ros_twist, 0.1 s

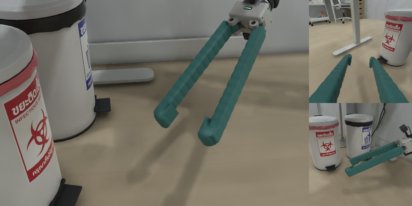R 589 667 206, -2 87 -50, 99 -5 -13, 84. Camera 317 1101 621, 51 -63 -58, -78 -63 0

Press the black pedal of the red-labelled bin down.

twist: {linear: {x: 0.126, y: 0.044, z: -0.115}, angular: {x: -0.39, y: -0.08, z: -0.53}}
gripper: {position: 0.044}
